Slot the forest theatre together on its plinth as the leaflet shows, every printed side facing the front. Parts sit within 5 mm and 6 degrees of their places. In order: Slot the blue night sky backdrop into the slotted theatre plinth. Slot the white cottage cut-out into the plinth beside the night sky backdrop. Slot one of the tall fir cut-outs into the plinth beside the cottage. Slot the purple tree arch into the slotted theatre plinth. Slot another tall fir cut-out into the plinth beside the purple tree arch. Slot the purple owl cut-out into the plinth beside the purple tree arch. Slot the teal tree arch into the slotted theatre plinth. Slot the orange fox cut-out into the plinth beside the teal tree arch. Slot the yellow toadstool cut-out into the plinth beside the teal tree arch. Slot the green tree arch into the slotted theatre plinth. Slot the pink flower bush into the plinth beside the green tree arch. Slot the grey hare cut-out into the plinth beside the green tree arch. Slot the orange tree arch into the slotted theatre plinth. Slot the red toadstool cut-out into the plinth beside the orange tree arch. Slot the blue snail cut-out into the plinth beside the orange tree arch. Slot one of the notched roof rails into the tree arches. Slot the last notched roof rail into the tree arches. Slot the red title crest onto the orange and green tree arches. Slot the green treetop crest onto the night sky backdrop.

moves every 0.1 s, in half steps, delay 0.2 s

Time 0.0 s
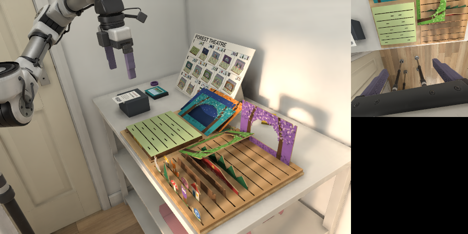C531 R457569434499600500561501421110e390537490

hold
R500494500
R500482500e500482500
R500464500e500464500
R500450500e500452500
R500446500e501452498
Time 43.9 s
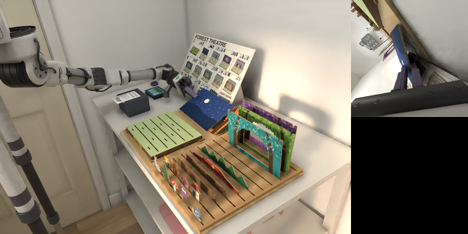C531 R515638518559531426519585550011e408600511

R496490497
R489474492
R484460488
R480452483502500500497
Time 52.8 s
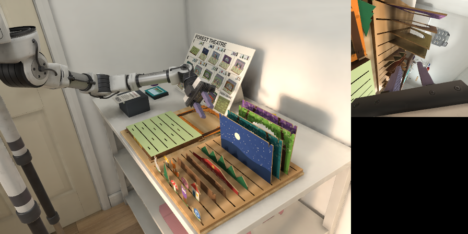C531 R519617450523530407553417487038e414605505

R476494513527540451500
R473500506525542453500
R474510496523544453500
R477520491523544455500
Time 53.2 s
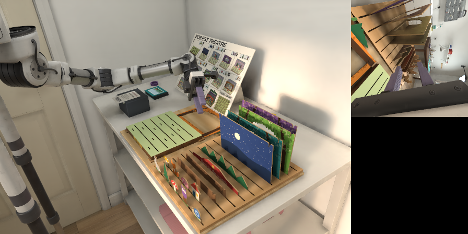C531 R515615453511542410514410460038e417600507

R480524487521546455500e516492498
R484524488516548456500e521490497
R488524486514550458500e527492492
R492526489514552458500e530492490
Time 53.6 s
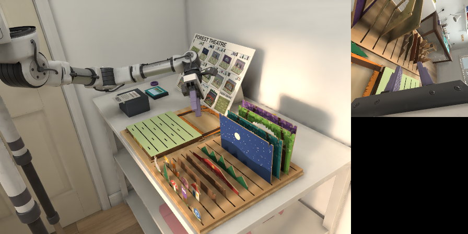C531 R510619451498554416470419449038e420599507

R499526492512554459500e536488487
R506526499510554461500e542484486
R514520504507556463500e549478483
R519514509505558464500e553474479
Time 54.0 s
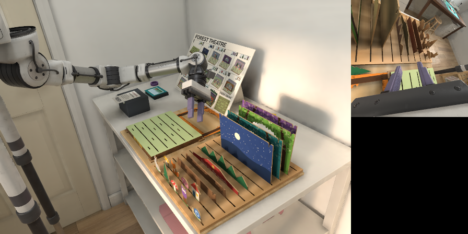C531 R509625449485563424431438463038e426597505

R522508513503558464500e556470478
R522506515501560466500e554464477
R522504517498560469500e553450479
R520502517498562471500e554448477
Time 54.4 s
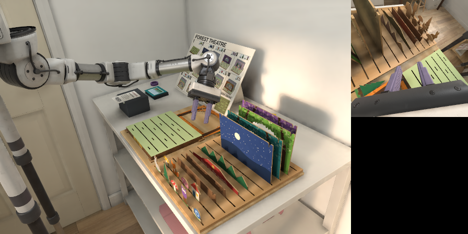C531 R513627452472570434408460496038e437592500

R522504517496562471500e554446474
R522508515494562475500e549450467
R520512517493562477500e554454461
R518514517491564478500e549468455
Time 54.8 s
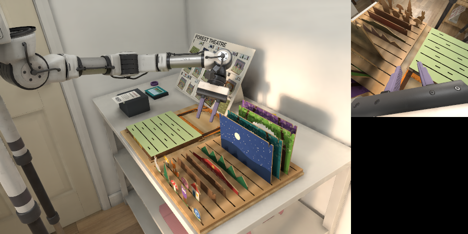C531 R517628455461575447410480539038e448582495

R516518514489564480500e546482450
R512522512488562484500e542492447
R509532509492548489500
R507536507493532493500
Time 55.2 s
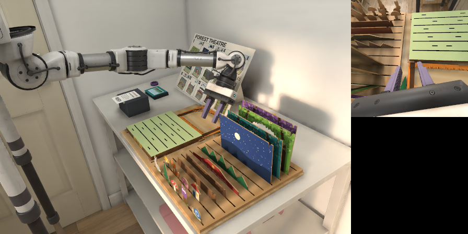C531 R521632459451578462435496576038e458575486

R503526505496516497500
hold
hold
hold
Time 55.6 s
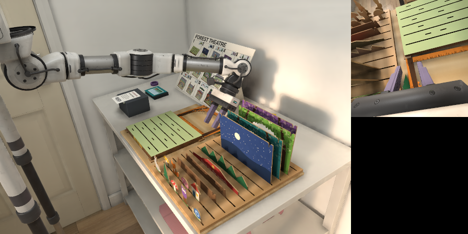C531 R522637460446579469452502588038e464576478

R498516498
R497530495
R495536495
R497530495498498500500
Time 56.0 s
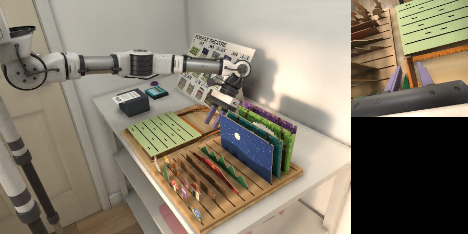C531 R522639460447579469452501588038e464577478

R498524498
R500516500
R500510500
hold
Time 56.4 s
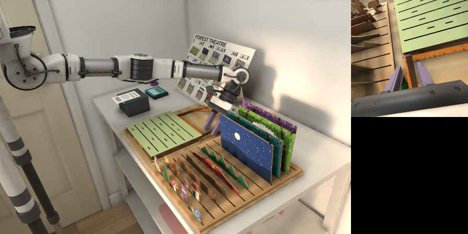C531 R521645459447579468451502587038e463580476

hold
R500500500502500500462
hold
R500500500500500500500
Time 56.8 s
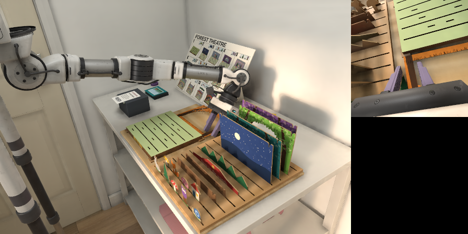C531 R521646459447579468451502587038e463581476

hold
hold
hold
hold
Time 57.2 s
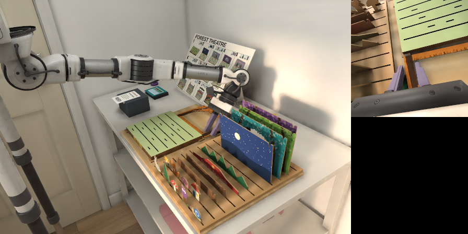C531 R521646459447579469451502587022e464581476

hold
R500498500
R500486500
R500472500
R500464500
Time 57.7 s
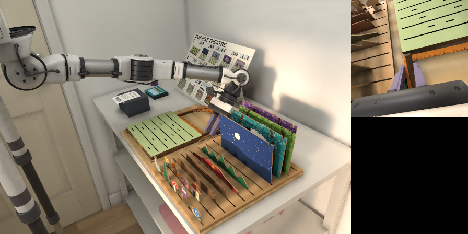C531 R521646459447579469451502587021e463581476

R500464500
R500476500
hold
hold
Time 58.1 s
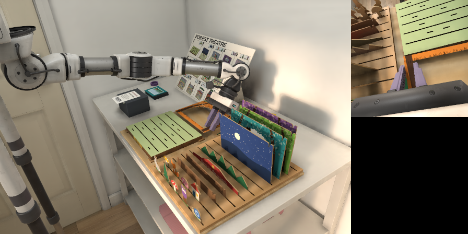C531 R521639459447579469451502587021e463578479

hold
R499478496e494482511
R497454492503500496500e490464529
R496436483510500483500e469446558
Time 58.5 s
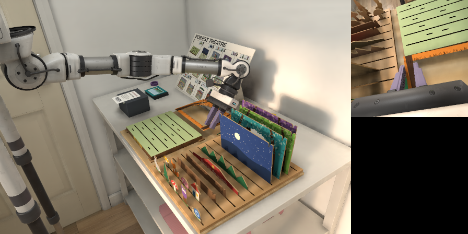C531 R521638459447579468451502587021e462578479

R490430472516500472500e457444573
R484430455521500465500e447448571
R483432439524500461500e454446556
R489444424524500457500e471448534
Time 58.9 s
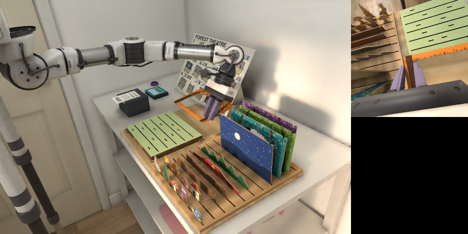C531 R520625454458588476451501587021e457568489

R498454413525500455500e488448512
R512468407525500455500
R524482402526500457500e526476471
R536496402526500457500
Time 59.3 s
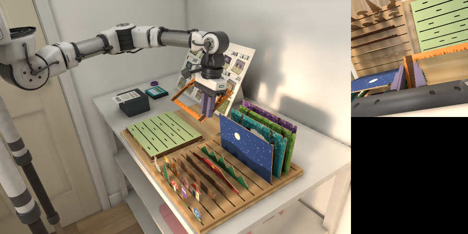C531 R518614438488599492452501588021e451557497

R544508403525500455500
R550516408525500455500
R553520411527498455500
R555522411527500455500e557486401
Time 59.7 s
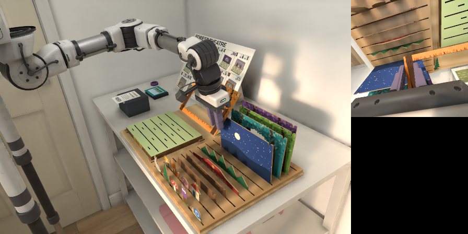C531 R525614418520597510452501588021e459553488

R557524413527500455500
R558530418527500455500
R558538421527500455500
R552548433524500461500
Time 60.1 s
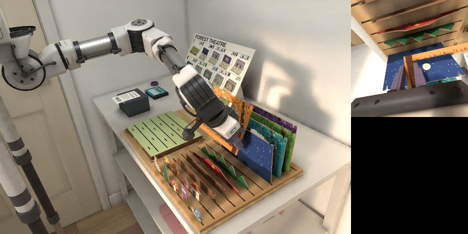C531 R536618399549583527452500588021e470551468

R546558446518500470500
R535558467510500483500
R522552487505500493500e503528462
R512532502e502516484
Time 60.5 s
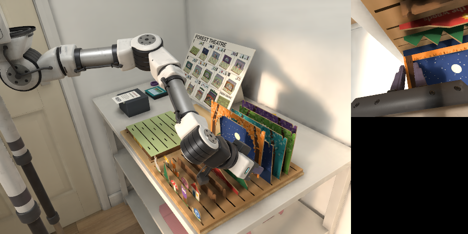C531 R546629385568564537452499588021e477558446

R504514503e501506494
hold
hold
hold
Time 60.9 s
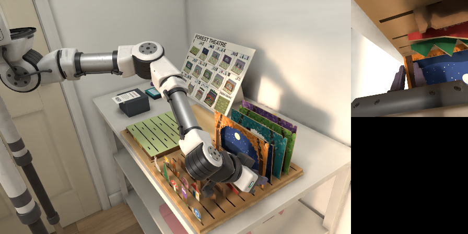C531 R548634385569562538452499588021e477563441

hold
R500500500502498500500
R498498500504496499500
R498502500
R498506500
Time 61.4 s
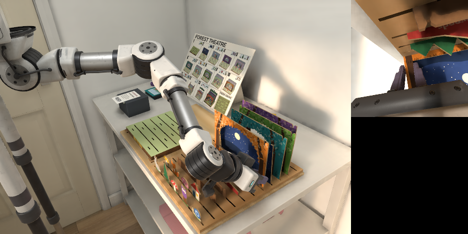C531 R549634385568562538452499588021e477562441

R498506500
R500506498
R500506498
R500508500
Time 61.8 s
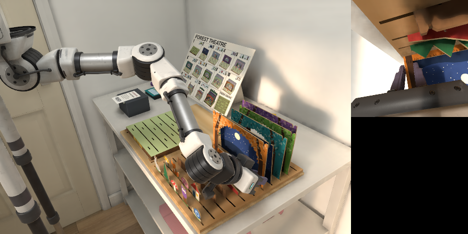C531 R548635385568561540451498587021e477563439

R500506502498500498500
R500504502
R500502500496500497500
R500502500
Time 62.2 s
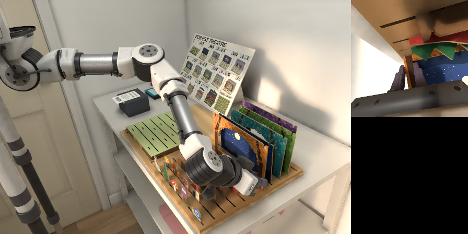C531 R548637385569561540451499587021e477564439

hold
hold
R498506500
R498512500500500500510
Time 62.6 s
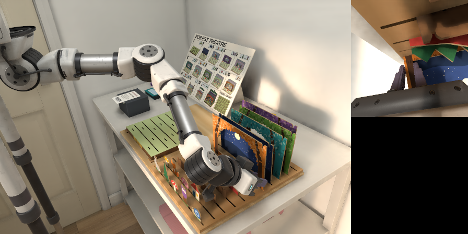C531 R548637385569561539451501587021e477564440

R500510500500500500508
hold
hold
R498496500
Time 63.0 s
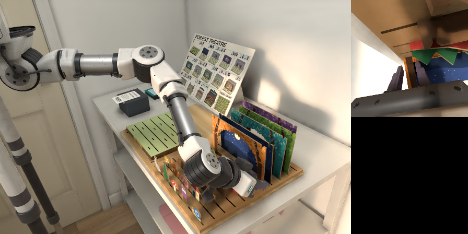C531 R548639385569561539451500587031e477565440

R487482494
R479466491
R480446497498500500500
R489426508494496501540e500456530
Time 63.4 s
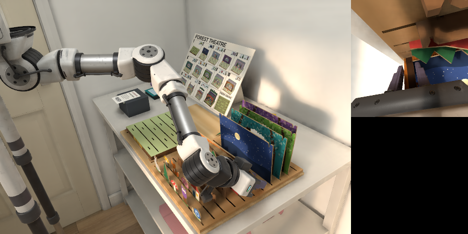C531 R546636384569561539451501587029e477565440

R493410519484490502540e493446546
R493400523473482504540e491450551
R492398525465476505540e488460555
R496398530463474507540e483462558
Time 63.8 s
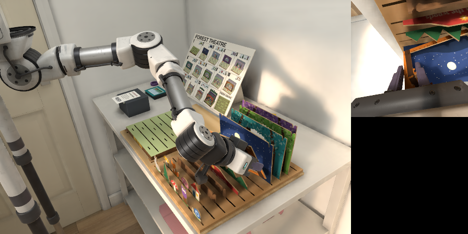C531 R544620386567564537447507584029e477556446

R496412542465474507540
R498426552469474508540
R502444567471474508500
R505462579471474508500
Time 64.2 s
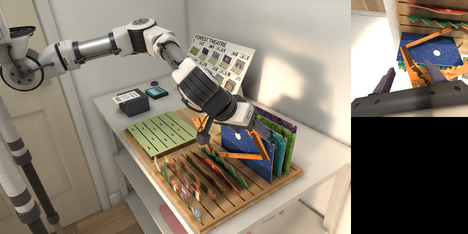C531 R543601393557576530432524569081e473549458

R505484594471470508500
R505500602470468510500e465514572
R507514606470466512500
R507524604470466512500
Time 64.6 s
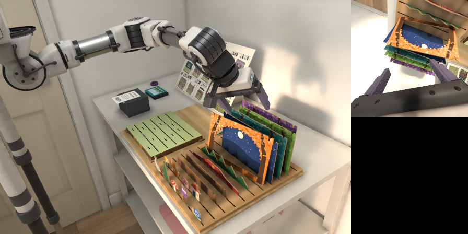C531 R544594411547585523418532547099e468549472

R505534604472466512500
R503538604474464514500
R500542601476462515500e470532540
R494546598477462517500
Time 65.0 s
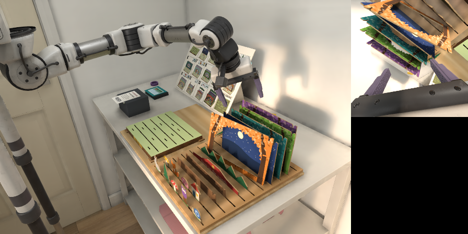C531 R545599433534593514407531518099e461556486

R487552593477464517500
R478558582479464517500
R468570566481464517500
R463580547483464518500e471546520
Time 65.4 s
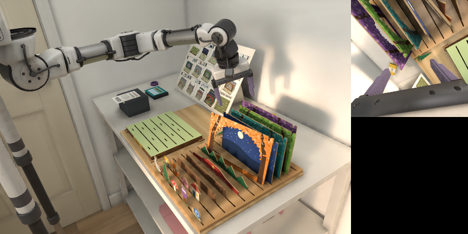C531 R544609453519598505403520488099e454563493

R465594531485466518500e478546511
R473598520489470517500
R484588512494480511500
R495564505497492504500
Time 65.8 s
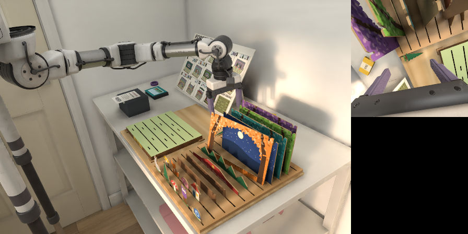C531 R537627462506600497408504462099e449573497

R498534500
R498512500
hold
hold
